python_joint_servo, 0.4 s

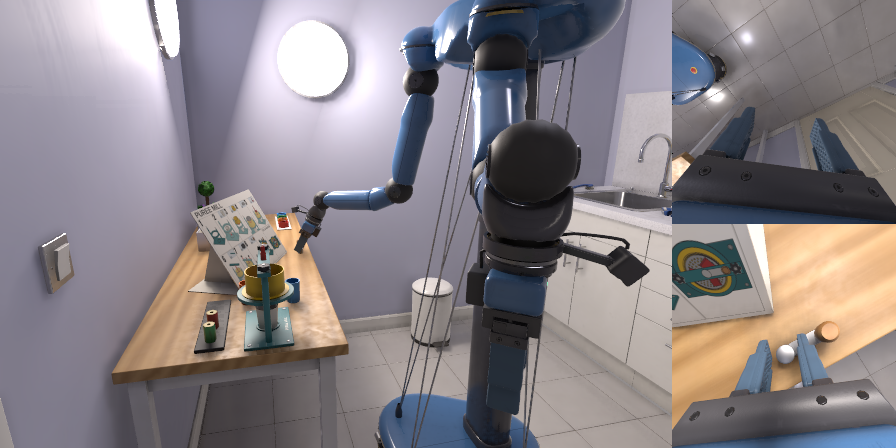R joints 39 5 81 10 -59 159, 470 -495 25, 43 -17 -88, -36 -93 0, 34. L joints 60 46 63 0 -109 -101, 377 737 263, 0 0 -100, 65 76 0, 71. Torso joints 829. Base. Camera 622 1057 526, -19 -95 -25, -98 20 -2
right.servo_j([0.689, 0.081, 1.412, 0.171, -1.036, 2.773])
right.gripper.move(0.034)
left.servo_j([1.053, 0.803, 1.100, 0.002, -1.900, -1.761])
left.gripper.move(0.071)
torso.move(0.829)
base.move(0.000, 0.000, 0.000)

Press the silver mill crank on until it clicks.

right.gripper.move(0.012)
